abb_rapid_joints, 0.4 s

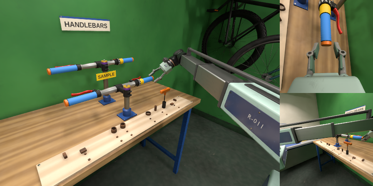R joints 39 93 199 199 51 -100 46, 805 -379 942, 37 68 -63, 87 -1 50, 45. Torso joints 553. Base. Camera 213 314 1242, 65 -63 -42, -68 -73 3
MoveAbsJ [38.6,92.8,199.4,199.4,51.0,-99.6,45.7], vmax, fine, tool0;
g_MoveTo 45.2;
Set_torso [553.3];
Set_base [0.0,0.0,0.0];

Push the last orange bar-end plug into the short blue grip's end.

MoveAbsJ [40.0,94.0,199.4,199.5,51.1,-101.5,45.8], vmax, fine, tool0;
g_MoveTo 50.2;
